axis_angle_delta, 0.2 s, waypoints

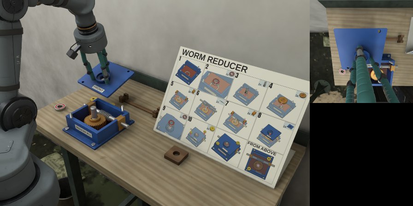R 528 157 131, 24 9 -97, 67 -73 10, 55. Camera -104 -605 629, 65 53 -54, 62 -78 -1

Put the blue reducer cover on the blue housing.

position: -9.9 -6.8 1.6; rotation: -0.35 0.94 -0.04 10.6; gripper: 4.5
